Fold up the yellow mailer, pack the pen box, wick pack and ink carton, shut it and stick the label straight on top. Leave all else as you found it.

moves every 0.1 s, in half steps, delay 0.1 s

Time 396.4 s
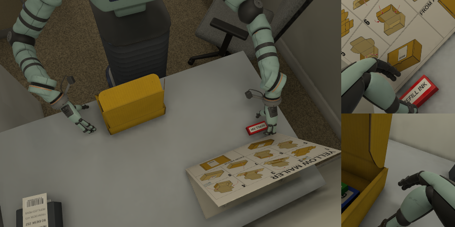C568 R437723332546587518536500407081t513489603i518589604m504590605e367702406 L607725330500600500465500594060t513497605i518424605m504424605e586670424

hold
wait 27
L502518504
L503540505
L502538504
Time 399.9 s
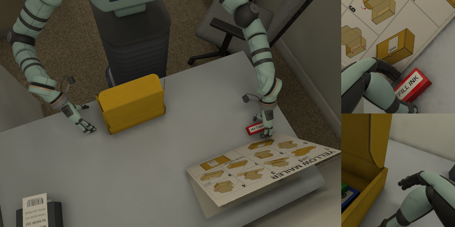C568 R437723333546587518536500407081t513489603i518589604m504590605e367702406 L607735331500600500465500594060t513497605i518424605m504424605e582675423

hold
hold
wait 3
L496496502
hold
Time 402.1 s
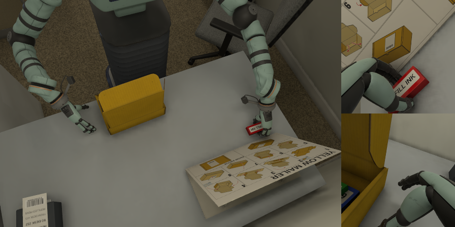C568 R437723333546587518536500407081t513489603i518589604m504590605e367702406 L607736331500600500465500594034t513486605i518440606m504440605e582675422

Lt500499500i500501500m499500500
Lt500494499i500502499m500500499
Lt500490498i499504498m500501499
hold
Li500507499m500504500
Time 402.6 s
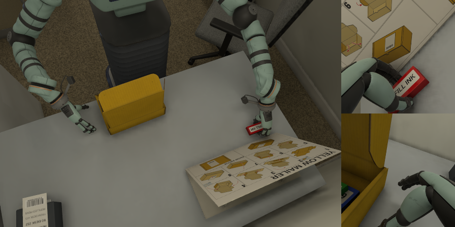C568 R437723333546587518536500407081t513489603i518589604m504590605e367702406 L607736331500600500465500594032t513485604i517440605m503440605e582675422

Li500507499
Lm500504499
hold
hold
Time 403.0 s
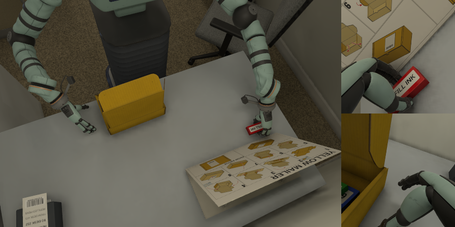C568 R437723333546587518536500407081t513489603i518589604m504590605e367702406 L607736331500600500465500594031t513485604i518441605m503441605e582675422

hold
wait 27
L499484503
L496470506
L485450519
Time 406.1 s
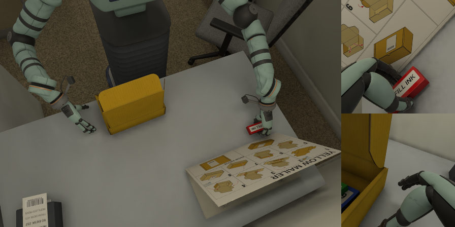C568 R437723332546587518536500407081t513489603i518589604m504590606e367702406 L607733331500600500465500594031t513485604i518441605m503441605e584674423

L472438537e548476550
L450452555500504500500
L432472564500506500500
L424480566501506502500
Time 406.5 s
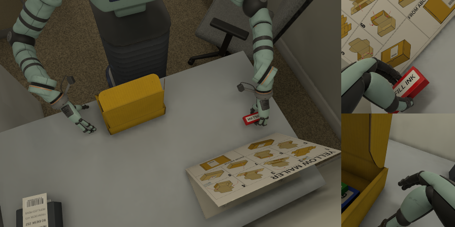C568 R437723333546587518536500407081t513489603i518589604m504590605e367702406 L596724341501600499467501594031t513485604i518441605m503441605e594671437

L421482565501508502500
L418484560501510502500
L414486555501510502500
L413486554501512502500
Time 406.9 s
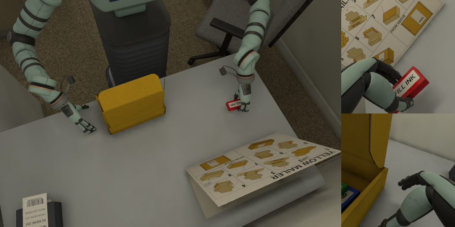C568 R437723333546587518536500407081t513489603i518589604m504590605e367702406 L578721353501600499473501596031t513485604i518441605m503441605e598670446

L413488554501512502500
L415486553501512502500
L413486554503512501500
L411486550503512501500
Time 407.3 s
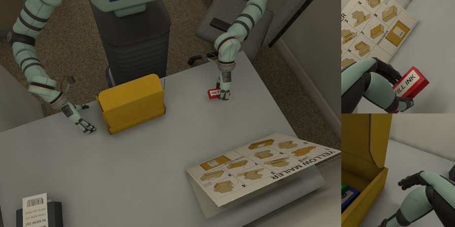C568 R437723333546587518536500407081t513489603i518589604m504590606e367702406 L559718364501600499482501598031t513485604i518441605m503441605e598670449

L409484547501510502500
L407482541501508502500
L406482537501508502500
L407482534501506502500t502491499i500505499
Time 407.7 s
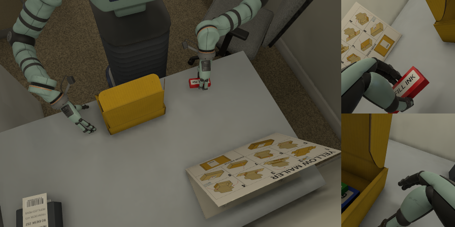C568 R437723333546587518536500407081t513489603i518589604m504590605e367702406 L539715373500600499489501599031t513485604i518441605m503441605e595674443

L406480532500506500500
L404480527e455512431
L405484520503502501500e445510423
L403488507503498501500
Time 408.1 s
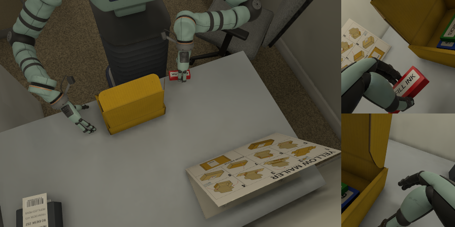C568 R437723333546587518536500407081t513489603i518589604m504590605e367702406 L518711378500600500491500600031t514485604i518441605m503441605e586677428

L402492494500494500500
L401492488500492500500
L402492485501492502500t499491499
L408494473499488503500
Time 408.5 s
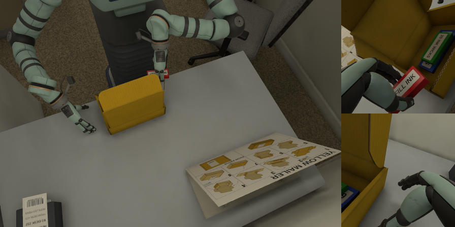C568 R437723332546587518536500407081t513489603i518589604m504590605e367702406 L496710375501600500486500599031t514485604i518441605m503441605e566679410

L413496462498484501500
L417496453498482501500
L427496445499480503500
L450500429499478503500
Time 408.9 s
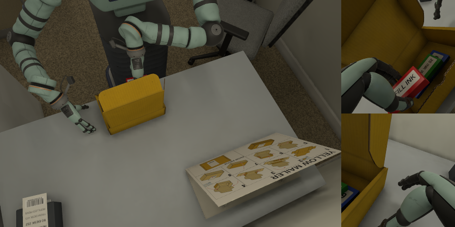C568 R437723332546587518536500407081t513489603i518589604m504590605e367702406 L478710364501600500472500596031t513485604i518441605m503441605e544676400

L474508419498480501500
L491536444498486501500
L502562477
L504558495
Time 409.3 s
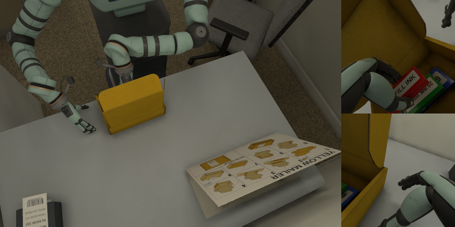C568 R437723332546587518536500407081t513489603i518589604m504590605e367702406 L474719352501600501462500593031t513485604i518441605m503441605e535678399

L505540502
L504528503
L503520501
L501510502
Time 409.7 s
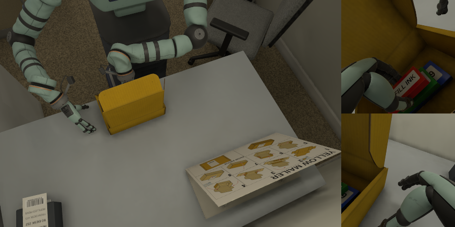C568 R437723333547587518536500407081t513489603i518589604m504590605e367702406 L474726352500600500463500593031t513485604i518441605m503441605e535681401

L502502504
hold
hold
hold
hold
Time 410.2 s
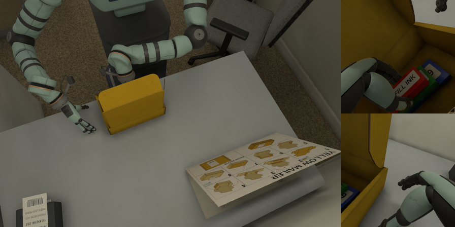C568 R437723333547587518536500407081t513489603i518589604m504590606e367702406 L474727352500600500463500593031t513485604i518441605m503441605e536682401

L503496501
hold
hold
hold
hold
hold
hold
hold
hold
hold
hold
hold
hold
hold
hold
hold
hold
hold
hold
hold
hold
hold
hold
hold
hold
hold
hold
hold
Lt501491499
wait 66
R502484499495492498500 Lt500494499i499504499m501502499
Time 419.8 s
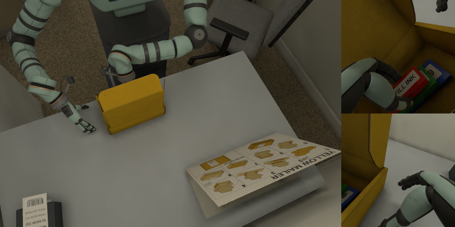C568 R437723332547587518536500407081t513489603i518589604m504590605e367702406 L474727352500600500463500593031t513485605i518441605m503441605e536681401

R500474496489484497500 Lt500498500i500501500m500501500
R499470494487480496500 Lt500501500i500499500m500499500
R499470494487480496500 L502494504t500501500i500498500m500498500
R501470493487480496500 L502480504t500502500i500498500m500498500
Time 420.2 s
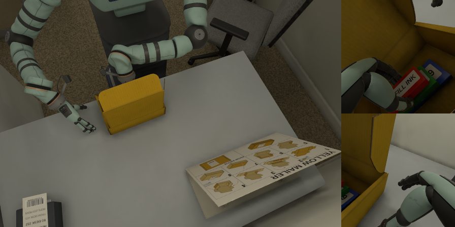C568 R436718331547587516547492412081t513489603i518589604m504590605e366700404 L474727352500600500463500593034t513487605i518440605m504440605e536681401

R502470495487480496500 L501462502t500502500i500498500m500497500
R500468496487480496500 L501438502t500506500i500492500m500493500
R499468494487480497500 L503424510t500510500i500487500m500488500
R501470493487480497500 L509440543500508500500t500514500i500484500m500484500
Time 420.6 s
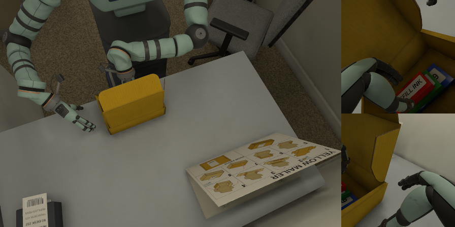C568 R436712329547587515559481421081t513489603i518589604m504590606e366698400 L475717352500600500463500593043t513491605i518434606m504434605e537678399

R502470495487480496500 L517466572500518500500t500516499i500483500m500482500e545496504
R503470496487480496500 L532476576497526499500t500514498i500487499m500484500
R502470495487480496500 L542476568496530500500i500491499
R501470493487480496500 L547476557495532503500i500496499m500495500
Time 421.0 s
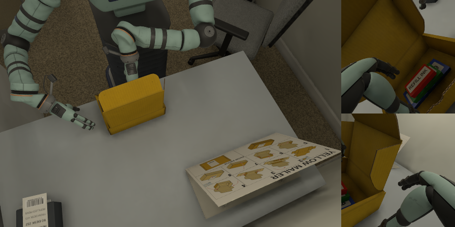C568 R436707327548587513570472434081t513489603i518589604m504590606e367697397 L479709365500600498477502597080t513508604i518414605m503414605e549677402

R499470494487482497500 L550474549493534504500
R499470494487482497500 L549470538488534504500
R500470496487480496500 L546466528487532505500
R500470496487480496500e515498477 L545464522487532505500
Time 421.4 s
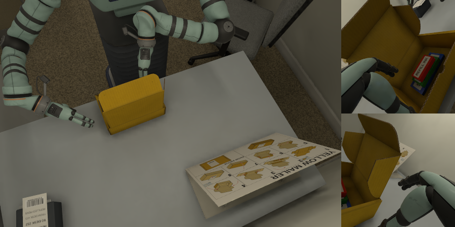C568 R436701325548587512578464448081t513489603i518589604m504590605e368695392 L489703374495599490502510600080t513511603i518412605m503411605e567678410

R501470493487480496500 L543462518485532506500
R501472493487480496500 L542462517483530506500
R500470496487480497500 L541464515483530506500
R500470496487480497500 L542466508485530506500
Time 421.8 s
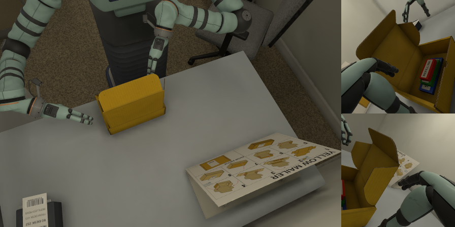C568 R436695323550586511583457465081t513489603i518589604m504590606e370693387 L498695377487597480525522594080t513511603i518412605m503411605e583675423

R500470496487480496500 L546466497483532506500
R501470493487482496500 L547466491484532508500
R501470493487482497500 L548468489484532508500
R500470496487480497500 L548470489483532506500
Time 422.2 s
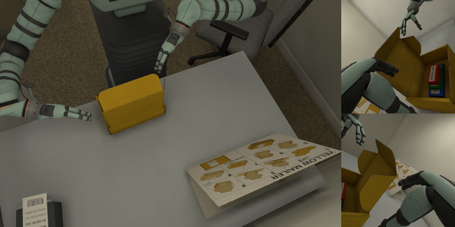C568 R436689321551586510586451482081t513489603i518589604m504590605e372690381 L508688376477594473545535582080t513511603i518412605m503411605e596668440

R500470496487480496500 L546470485483530506500
R499470494487480496500 L544470471484530508500
R499472494487480497500 L543472453486528507500
R498472492487480497500 L544476432485524506500
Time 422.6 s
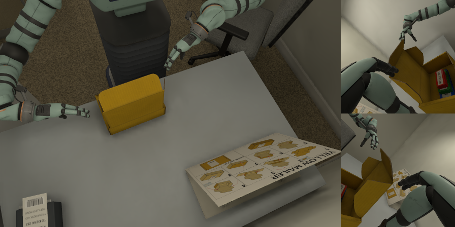C568 R436683320552585509585448500081t513489603i518589604m504590605e375685376 L518682371466589469560546565080t513511603i518412605m503411605e601657448

R499472494487482496500 L540478425487522505500e489516470
R501482497492490497500 L524484454491514505500
hold
L500496504
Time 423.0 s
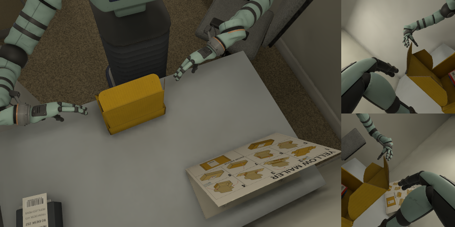C568 R436679318553585508584447513081t513489603i518589604m504590605e376683373 L525678358459585467566553554080t513511603i518412605m503411605e600660444

hold
hold
hold
L498500501
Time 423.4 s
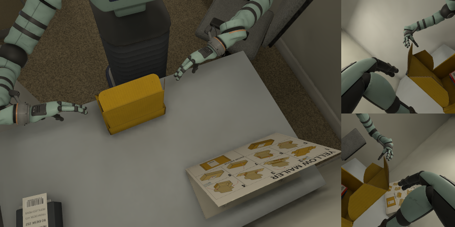C568 R436679318553585508584447513081t513489603i518589604m504590605e376683373 L525678358459585466566553554080t513511603i518412605m503411605e600660444

R503498501
hold
L499498503
hold
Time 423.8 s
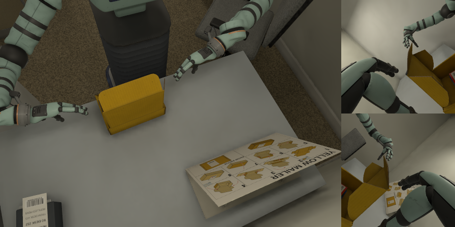C568 R436679318553585508584447513081t513489603i518589604m504590606e376683373 L525679358459585466566553554080t513511603i518412605m503411605e599660444

hold
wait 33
Le492534497
Le482570496
Le472584494
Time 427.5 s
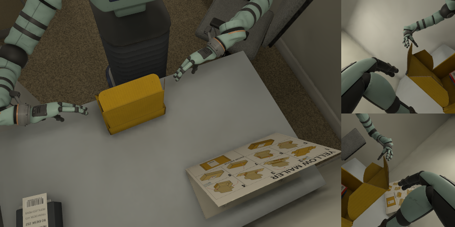C568 R436679318553585508584447513081t513489603i518589604m504590605e376683373 L524679358459585467566553554080t513511603i518412605m503411605e598667444

Le464586491
Le456586489
Le448586486
Le452566486
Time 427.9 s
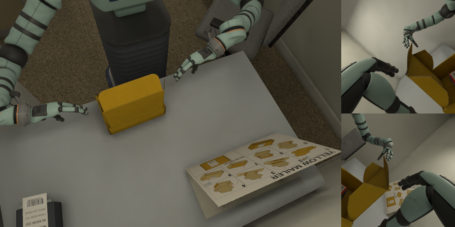C568 R436679318553585508584447513081t513489603i518589604m504590605e376683373 L525679358459585467566553554080t513511603i518412605m503411605e589686442

hold
hold
hold
hold
hold
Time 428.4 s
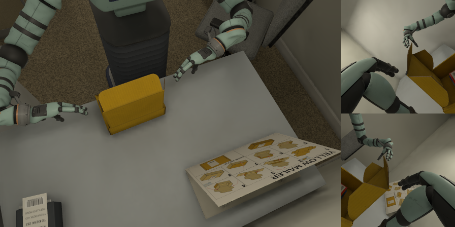C568 R436679318553585508584447513081t513489603i518589604m504590605e376683373 L524679358459585466566553554080t513511603i518412605m503411605e586689441

hold
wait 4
R519492524496496497500 L472492503496504500500
R543488545495494496500 L442490501494506501500e473514469
R560492546498496496500 L429492489496504500500e462514457
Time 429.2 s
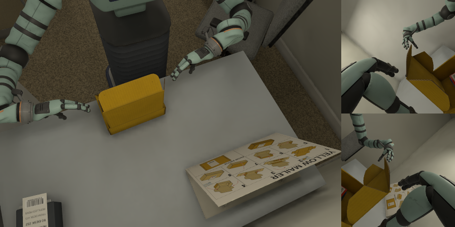C568 R441678323554584508582446516081t513489603i518589604m504590605e377685374 L518678358458584465567554551080t513511603i518412605m503411605e583691438

R566496536 L427496477498502501500
R562506529 L438506476
R552516523 L451516480
R542514521 L460514484
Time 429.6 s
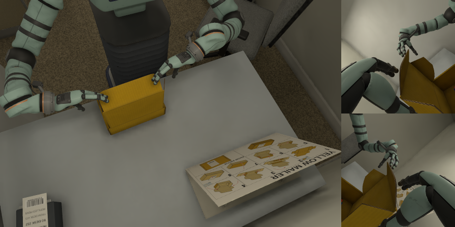C568 R454680329554584508582445516081t513489603i518589604m504590605e381690375 L504680352457584466567555550080t513511603i518412605m503411605e575692429

R537508519499498498500e525522501 L464508487
R536506518e527520500 L467506488
R531508518499498498500e521518502 L467510492498500501500
R509518531496492493500 L473520514490508503500
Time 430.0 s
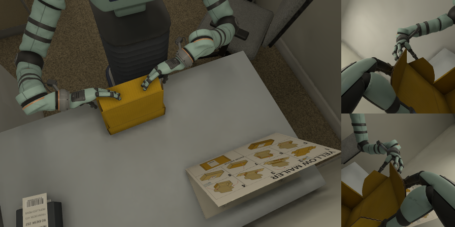C568 R461682333555583509581445517081t513489603i518589604m504590605e386695375 L497682349457583465567555550080t513512603i518412605m503411605e570694425

R486530543491484487500 L480530540483518502500t500499501
R476534550488476486500t499500500 L481534555480524501500t500498501i500499500
R476534553486472487500 L482536557479528499500e493536539
R476538550483470489500 L482538552480530497500e492530533
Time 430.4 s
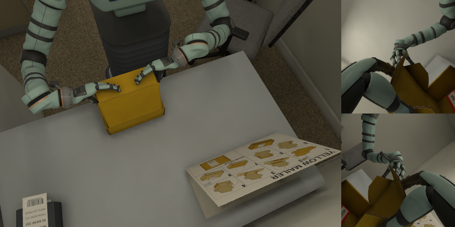C568 R457690343562578511571439534081t513489603i518590604m504590605e384701384 L492690359450578461573561529080t512511603i517410604m503411605e568702434

R478542545482468491500t500501500i500498501 L484542547483530493500e494522528
R481546541481468494500 L485546541484530490500
R482546536483470498500 L488546538486530489500
R491528522488482499500i500497501m500499500 L492528524492518493500
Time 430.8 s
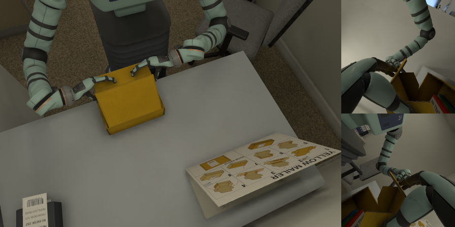C568 R453700352563576515557441557081t513490603i517590604m504591605e382704389 L488700368447576463581558504080t512510603i518410604m503410605e567706439

R497508508 L497508508496506497500t500501500
Ri501497501
hold
hold
Rm499498500
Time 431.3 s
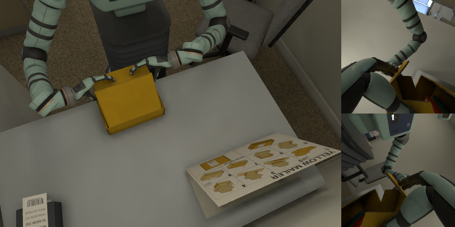C568 R452701352563576515556442560081t513490603i518589604m504590605e381704389 L488701369447576463582558501080t512511603i518410604m503410605e567706439

R501498502500498500500
hold
Rm500499500
Ri500497501
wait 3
Rm501499500
hold
Ri500497500
hold
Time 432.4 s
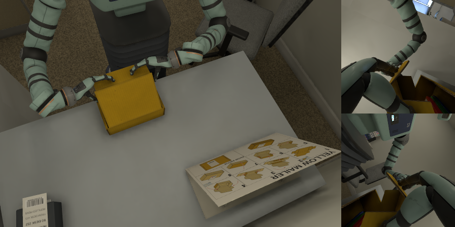C568 R452701352563576516555442560081t513489603i518589604m504590605e381704389 L488701369447576463582557501080t512511603i518410604m503410605e567706439

Rt500501499
Ri500496502
Rt500502500i500495502m500499501
Rt500502501i499493502
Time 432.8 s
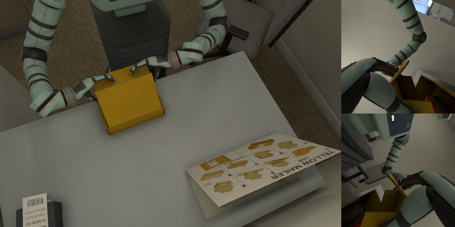C568 R452701352563576516555442560081t513490602i518588604m504590605e381704389 L488701369447576463582557501080t512511603i518410604m503410605e567706439

Ri499493501
Ri499493502
Ri500493502
Rt500502501i500492502
